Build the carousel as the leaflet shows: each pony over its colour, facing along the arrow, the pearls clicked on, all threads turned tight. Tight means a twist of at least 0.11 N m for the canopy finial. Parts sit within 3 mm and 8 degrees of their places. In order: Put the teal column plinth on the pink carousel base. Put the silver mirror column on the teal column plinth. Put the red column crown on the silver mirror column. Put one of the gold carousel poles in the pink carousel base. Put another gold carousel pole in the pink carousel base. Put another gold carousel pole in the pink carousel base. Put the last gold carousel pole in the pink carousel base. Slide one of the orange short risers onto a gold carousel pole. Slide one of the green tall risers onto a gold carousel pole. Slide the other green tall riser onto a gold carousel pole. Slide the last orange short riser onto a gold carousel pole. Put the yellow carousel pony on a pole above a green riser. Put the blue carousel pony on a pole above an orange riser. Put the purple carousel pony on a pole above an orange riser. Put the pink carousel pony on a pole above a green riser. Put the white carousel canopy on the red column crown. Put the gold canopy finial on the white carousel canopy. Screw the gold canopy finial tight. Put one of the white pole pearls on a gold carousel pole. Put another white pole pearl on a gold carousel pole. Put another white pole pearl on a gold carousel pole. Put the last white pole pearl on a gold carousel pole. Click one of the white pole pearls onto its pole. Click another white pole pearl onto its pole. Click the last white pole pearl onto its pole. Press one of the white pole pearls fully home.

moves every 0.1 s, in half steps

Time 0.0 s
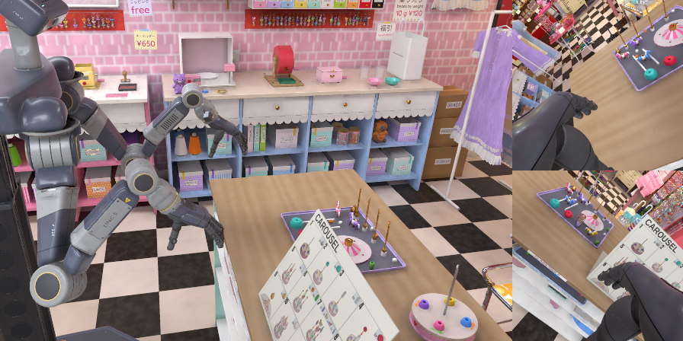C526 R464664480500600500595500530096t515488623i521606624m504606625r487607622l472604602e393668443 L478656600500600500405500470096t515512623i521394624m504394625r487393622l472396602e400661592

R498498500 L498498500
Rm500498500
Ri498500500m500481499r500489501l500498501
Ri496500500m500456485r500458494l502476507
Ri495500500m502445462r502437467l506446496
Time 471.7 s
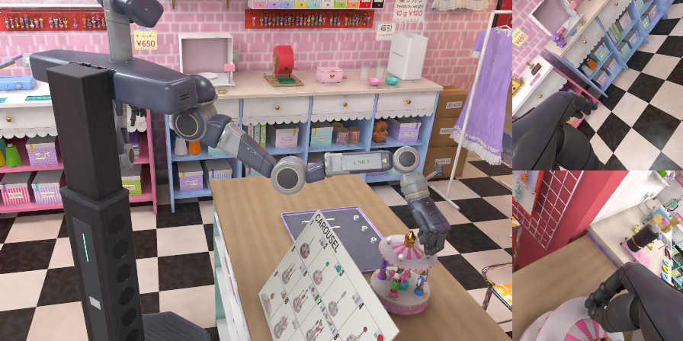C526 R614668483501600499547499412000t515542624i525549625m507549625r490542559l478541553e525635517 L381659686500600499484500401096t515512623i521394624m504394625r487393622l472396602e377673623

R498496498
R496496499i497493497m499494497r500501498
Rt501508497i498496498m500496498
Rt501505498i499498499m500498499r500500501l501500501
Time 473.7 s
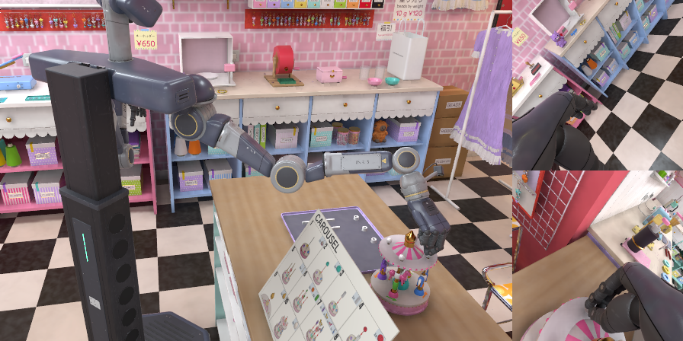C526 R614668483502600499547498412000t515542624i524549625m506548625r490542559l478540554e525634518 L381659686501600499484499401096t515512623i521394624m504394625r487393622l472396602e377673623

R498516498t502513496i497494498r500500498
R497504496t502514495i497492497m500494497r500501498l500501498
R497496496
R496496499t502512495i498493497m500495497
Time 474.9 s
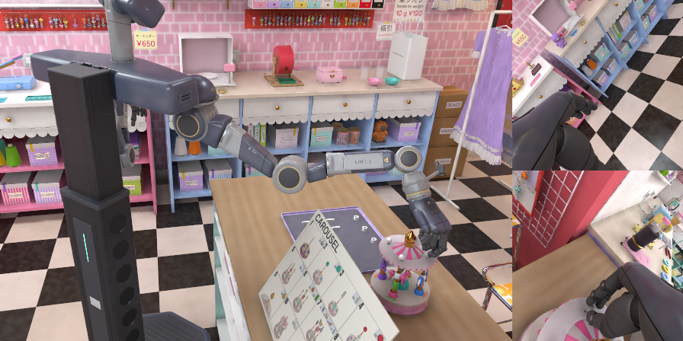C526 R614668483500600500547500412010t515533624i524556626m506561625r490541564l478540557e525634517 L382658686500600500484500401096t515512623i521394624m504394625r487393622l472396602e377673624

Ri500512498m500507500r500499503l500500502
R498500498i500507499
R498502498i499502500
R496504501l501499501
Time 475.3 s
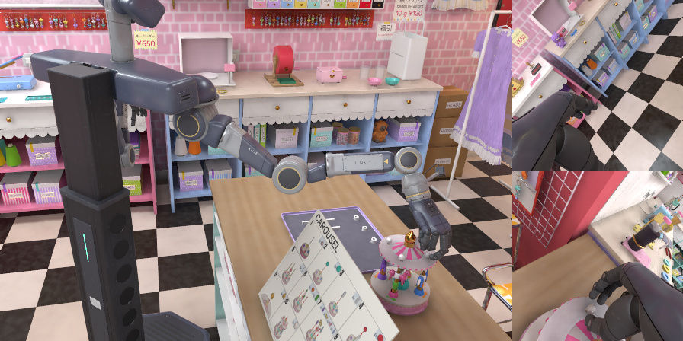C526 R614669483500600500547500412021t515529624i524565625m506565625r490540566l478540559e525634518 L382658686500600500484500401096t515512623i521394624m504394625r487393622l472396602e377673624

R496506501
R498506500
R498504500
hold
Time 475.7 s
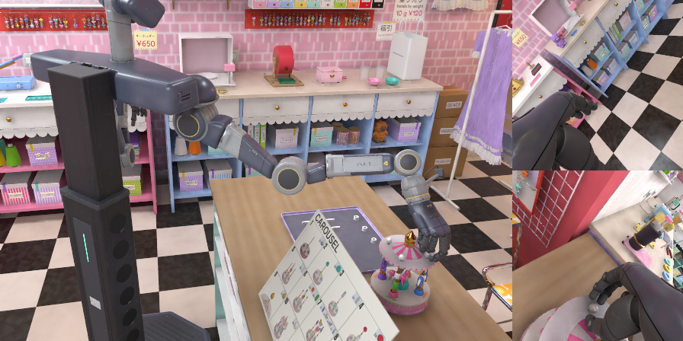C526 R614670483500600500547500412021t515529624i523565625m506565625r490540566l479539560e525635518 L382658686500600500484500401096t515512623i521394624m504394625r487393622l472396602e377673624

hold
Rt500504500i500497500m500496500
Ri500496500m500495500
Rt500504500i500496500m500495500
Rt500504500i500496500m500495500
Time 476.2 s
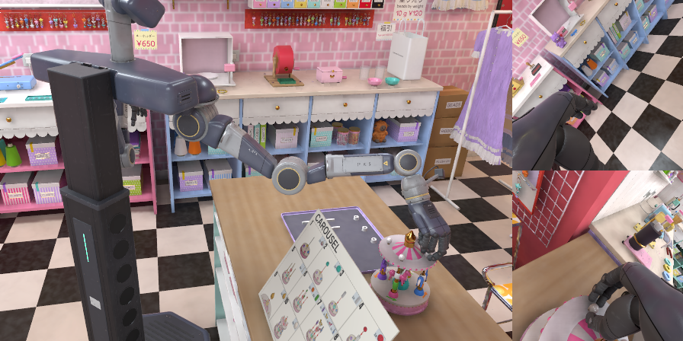C526 R614670483500600500547500412012t515533624i523561625m506560625r490540566l479539560e525635518 L382658686500600500484500401096t515512623i521394624m504394625r487393622l472396602e377673624

Rt500504500i500496500m500495500
Rt500502500i500495500m500497500
Rt500499500i500495500m500500499
Ri500495500
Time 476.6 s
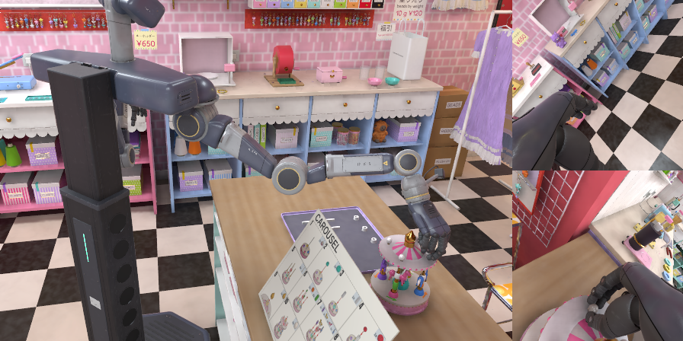C526 R614670483500600500547500412009t515533625i524556626m506559625r490540566l479539560e525635518 L382658686500600500484500401096t515512623i521394624m504394625r487393622l472396602e377673624

Rt500503499i500500499m500498499
Rt501507498i500499499m500496499r500500498l500500499
Rr500500497l500500497
hold
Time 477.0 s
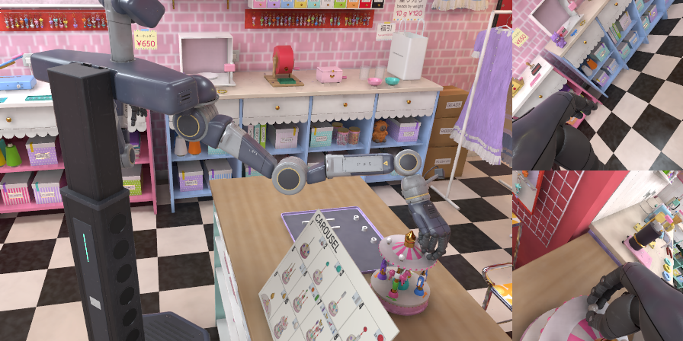C526 R614670483500600500547500412007t515535624i524556625m507557625r490540564l479539558e525635518 L382658686500600500484500401096t515512623i521394624m504394625r487393622l472396602e377673624

R496494499t500505499r500500497l500500497
R496492499i499498499r500501498l500501498
R498492500
R498494500
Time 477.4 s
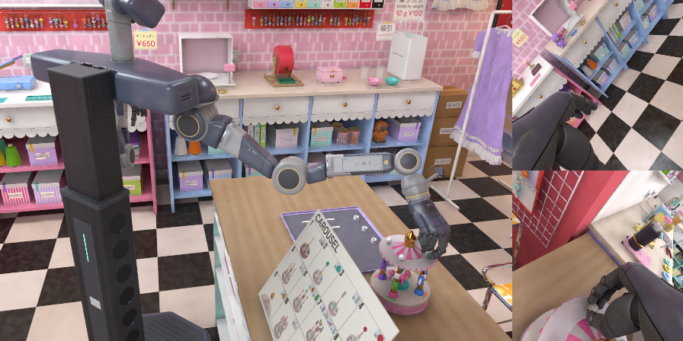C526 R614669483500600500547500412007t515535624i523556625m507557625r490541562l478540555e525635518 L382658686500600500484500401096t515512623i521394624m504394625r487393622l472396602e377673624

hold
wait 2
R496500499
R496502499
R498502500
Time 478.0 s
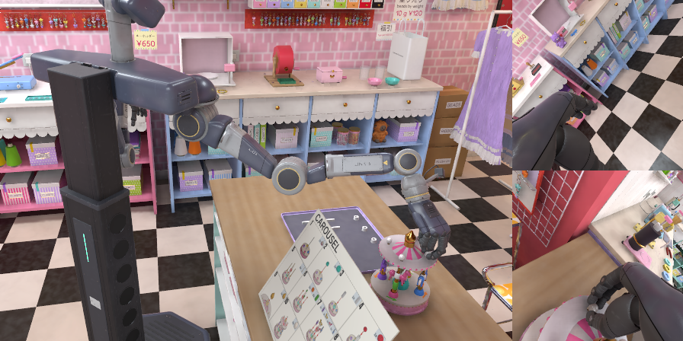C526 R614670483500600500547500412007t515535624i523556625m507557625r490541562l478540555e525635518 L382658686500600500484500401096t515512623i521394624m504394625r487393622l472396602e377673624

R498500500
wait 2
Rt500502500i500499500m500498500
R496496499t500501500i500499500m500499500
R496494499t500499500i500502500m500502500
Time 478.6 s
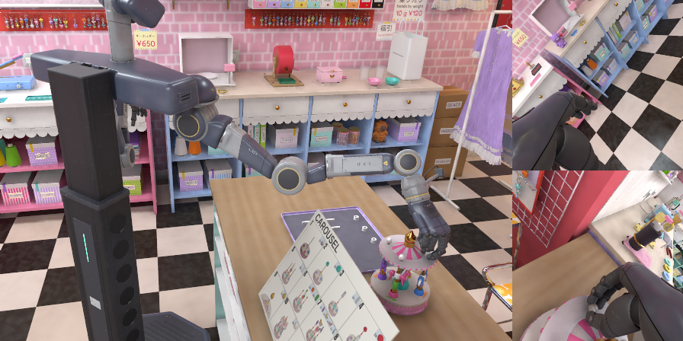C526 R614670483500600500547500412008t515534625i524556625m507558626r490541562l478540555e525635518 L382658686500600500484500401096t515512623i521394624m504394625r487393622l472396602e377673624

R498494500t500497500i500503500m500503500
R498490500t500496500i500505500m500504500
R496488501t500495500i500506500m500506500r500500501l500500501
R496484499t500497500i500505500r500500502l500500502
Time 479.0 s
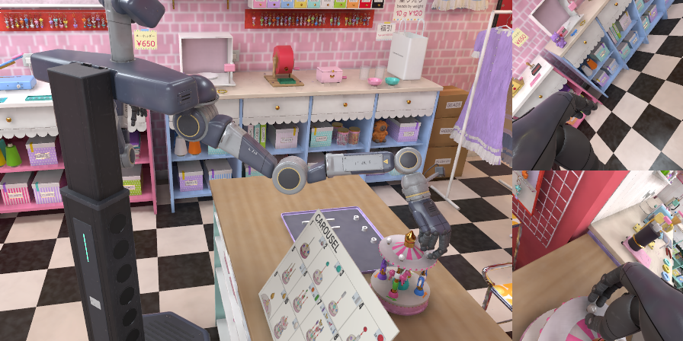C526 R614668483500600500547500412017t515530625i524561625m507562626r490541562l478540555e525634518 L382658686500600500484500401096t515512623i521394624m504394625r487393622l472396602e377673624

R498480498
Ri500502500r500500502l500500502
R496494501r500500502
hold
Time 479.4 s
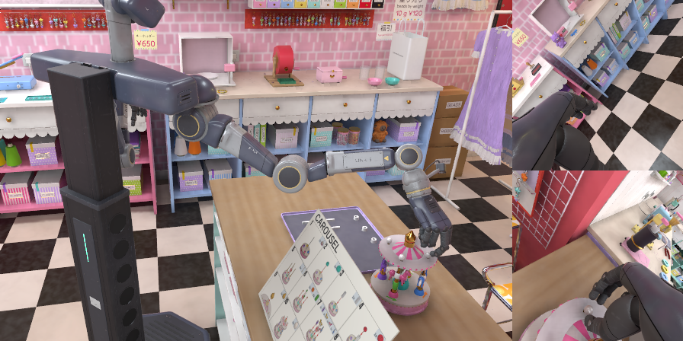C526 R614666483500600500547500412021t515529625i524565625m507565626r490541564l478540558e525633518 L382658686500600500484500401096t515512623i521394624m504394625r487393622l472396602e377673624

Rr500500502l500499501
R498496498
R507484495500502500500
R515468494502504498500l501499501
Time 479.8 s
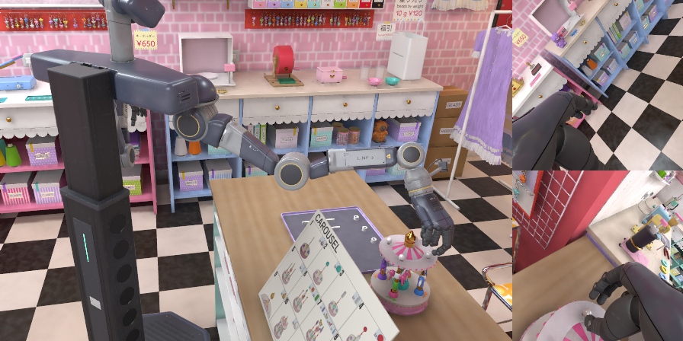C526 R615664482500600500546500411022t515529625i524565625m507565626r491541566l478539559e526631518 L382658686500600500484500401096t515512623i521394624m504394625r487393622l472396602e377673624

R519464507503512492500
R516472528504520487500
R501484552506526485500
R484494571506528483500
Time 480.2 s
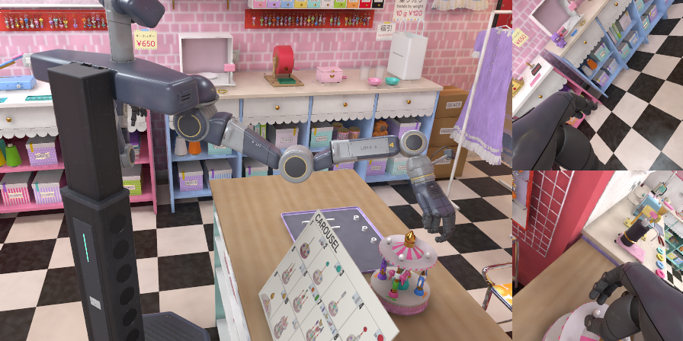C526 R618659491510599503531500405022t515529625i524565625m507565626r491541566l479539560e528627521 L382658686500600500484500401096t515512623i521394624m504394625r487393622l472396602e377673624

R469506579506528483500
R461510582504528483500
R458514585504530483500
R456518589504528483500e475552536
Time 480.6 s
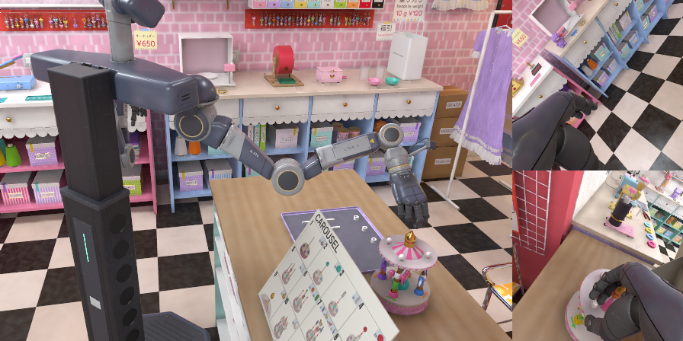C526 R611662510524597503510500400022t515529625i524565625m507565626r491541566l479539560e524641529 L382658686500600500484500401096t515512623i521394624m504394625r487393622l472396602e377673624

R456520589502528484500
R456522585500528484500
R457526579500524486500
R460528572498522488500
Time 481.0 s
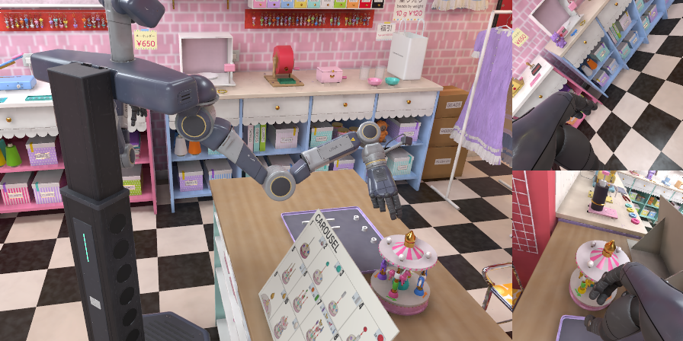C526 R602667528536593497490500401022t515529625i524565625m507565626r491541566l479539560e518651538 L382658686500600500484500401096t515512623i521394624m504394625r487393622l472396602e377673624

R466528561499518490500
R471528551499514492500
R479530535499510494500
R487528522499506496500
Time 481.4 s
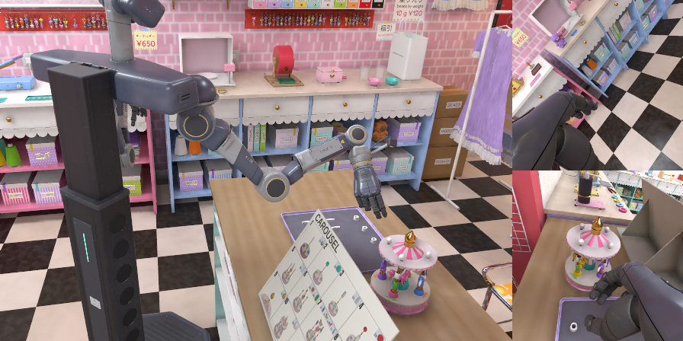C526 R597674538541591491480500402022t515529625i524565625m507565626r491541566l479539560e513656544 L381658686500600500484500401096t515512623i521394624m504394625r487393622l472396602e377673624

R491518509500504498500
hold
hold
hold
R498478488503500504500
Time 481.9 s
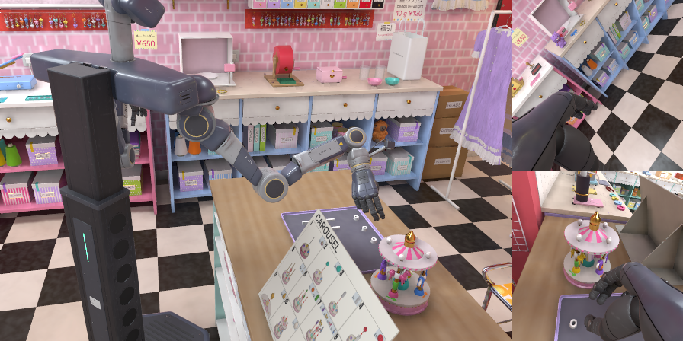C526 R596675538541591491479500402022t515529625i524565625m507565626r491541566l479539560e512657545 L381658686500600500484500401096t515512623i521394624m504394625r487393622l472396602e377673624

R499458476503502508500
R495450454504506512500
R493454434505508520500
R494460416506510525500e535456465
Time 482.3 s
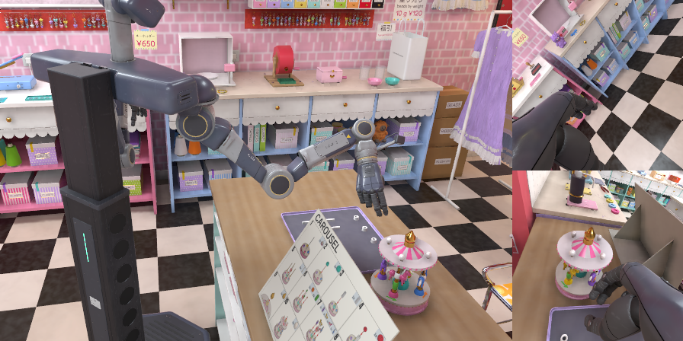C526 R595666529532594492475500403022t515529625i524565625m507565626r491541566l479539560e518651542 L381658686500600500484500401096t515512623i521394624m504394625r487393622l472396602e377673624

R493466408508510527500e536450458
R493474406508512527500e533448459
R493484410508512525500
R493496420507510521500
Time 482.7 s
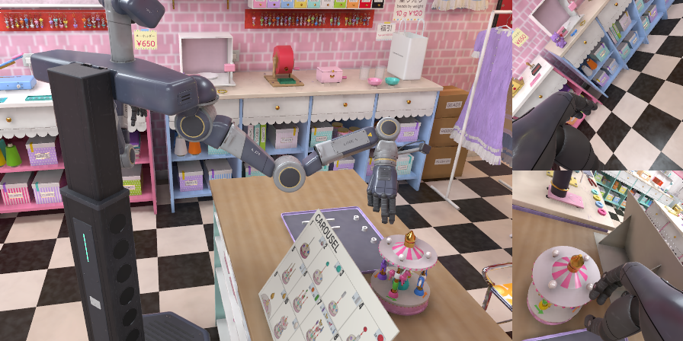C526 R594661509511599496466500406022t515529625i524565625m507565626r491541566l479539560e525640532 L382658686500600500484500401096t515512623i521394624m504394625r487393622l472396602e377673624

R493508434507508517500
R493520454506504513500
R496524472503502508500
R496516488
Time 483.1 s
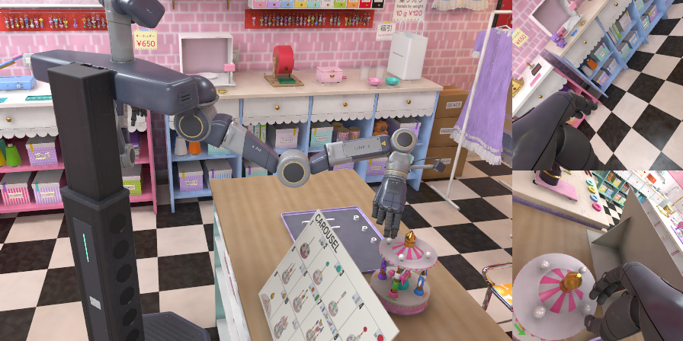C526 R593665498500600500463500407022t515529625i524565625m507565626r491541566l479539560e527634528 L382658686500600500484500401096t515512623i521394624m504394625r487393622l472396602e377673624

R497504496
hold
hold
hold
R498502498
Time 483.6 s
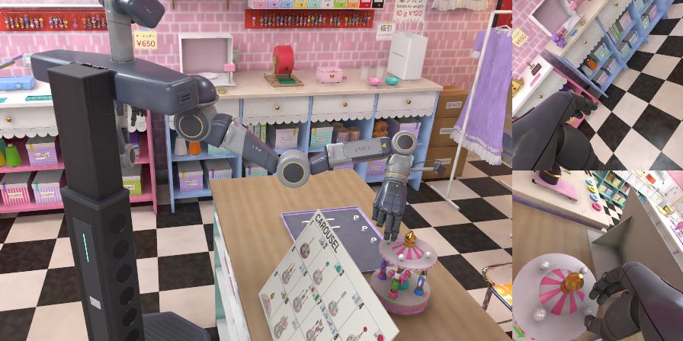C526 R593666498500600500463500407022t515529625i524565625m507565626r491541566l479539560e527634528 L382658686500600500484500401096t515512623i521394624m504394625r487393622l472396602e377673624

hold
R496502501
R496502501
R496504501
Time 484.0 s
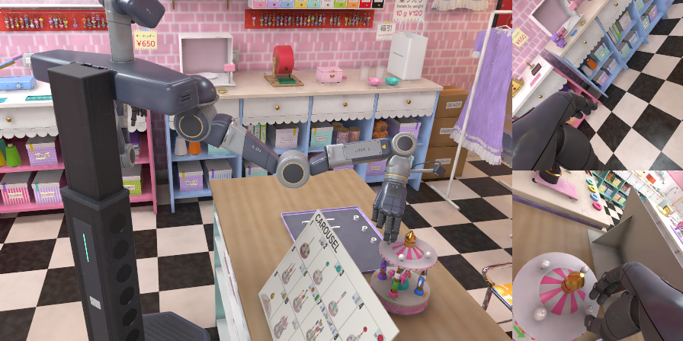C526 R593667498500600500463500407022t515529625i524565625m507565626r491541566l479539560e527635528 L382658686500600500484500401096t515512623i521394624m504394625r487393622l472396602e377673624

R498506500
R498508500
R498510500
R498510500
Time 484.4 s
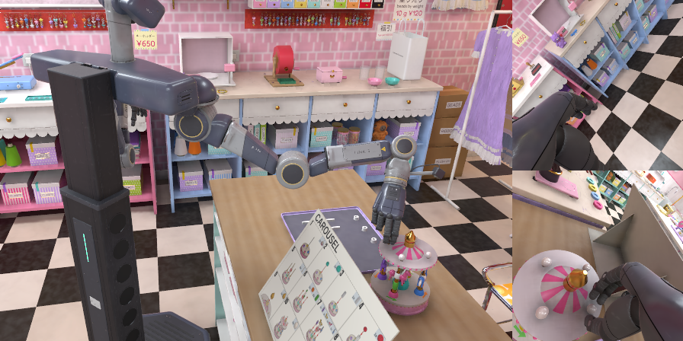C526 R593669498500600500463500407022t515529625i524565625m507565626r491541566l479539560e527636528 L382658686500600500484500401096t515512623i521394624m504394625r487393622l472396602e377673624

R498506500
R496502501
R496500499
hold
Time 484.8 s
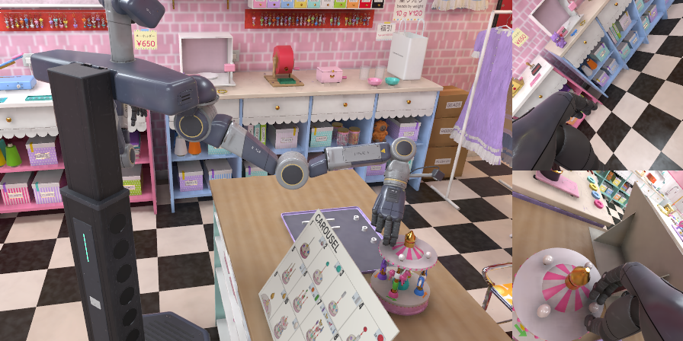C526 R593670498500600500463500407022t515529625i524565625m507565626r491541566l479539560e527636528 L382658686500600500484500401096t515512623i521394624m504394625r487393622l472396602e377673624

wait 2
Rt500506500i500496501m500494500
Ri500496501
Rt500506500i500494500m500494500
Rt500506499i500492499m500494499
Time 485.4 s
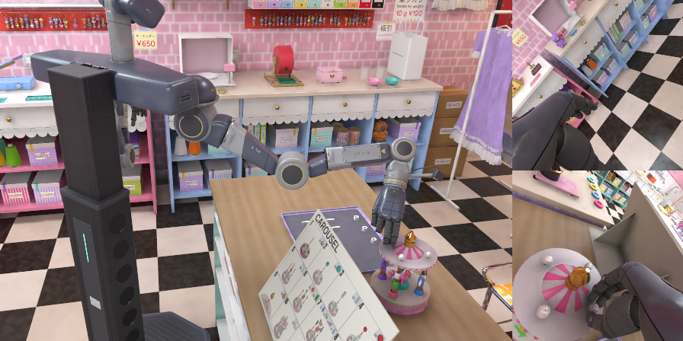C526 R593670498500600500463500407012t515534625i524561626m507560626r491541566l479539560e527636528 L382658686500600500484500401096t515512623i521394624m504394625r487393622l472396602e377673624

Rt500504499i500493499m500499499
Rt500501499i500494499
Rt500505498i499499499m499496498r500500499l500501499
Rt501506498r499500497l500501498
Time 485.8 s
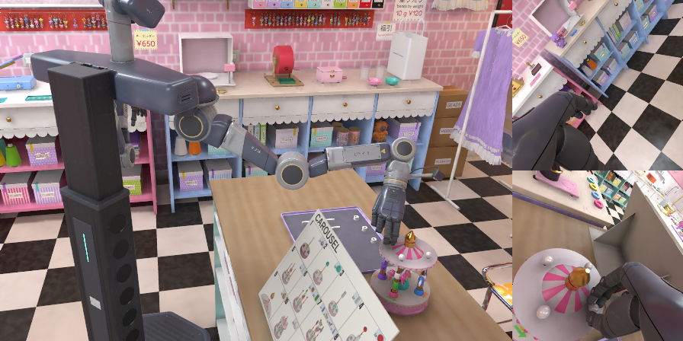C526 R593670498500600500463500407008t515534624i524556626m507559625r491541566l479539560e527636528 L382658686500600500484500401096t515512623i521394624m504394625r487393622l472396602e377673624

Rl500500497
R498494500t501505499i500498499m500497499r500500497l500500497
R498492500r500500497
R496492501t500505499l500501498
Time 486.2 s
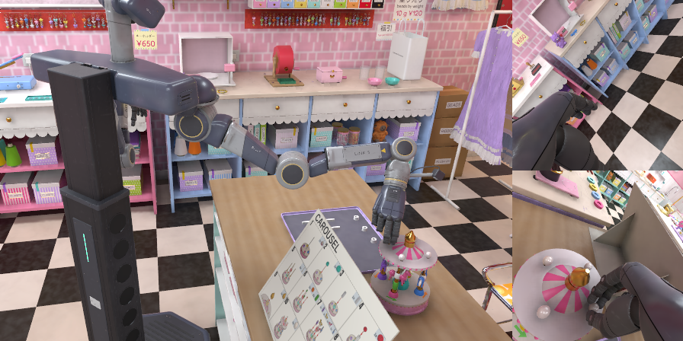C526 R593670498500600500463500407008t515535624i524557625m506559625r490541562l479539556e527636528 L382658686500600500484500401096t515512623i521394624m504394625r487393622l472396602e377673624

hold
hold
R498496500
hold
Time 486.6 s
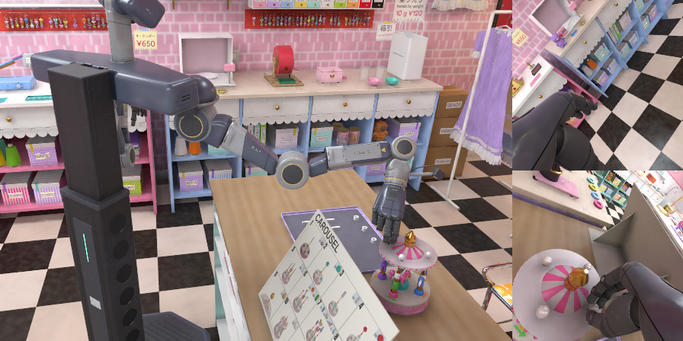C526 R593669498500600500463500407007t515536624i524557625m506559625r490541561l478540555e527636528 L382658686500600500484500401096t515512623i521394624m504394625r487393622l472396602e377673624

hold
hold
R498498498500514500500
R498498498500524500500
R498498500500518500500
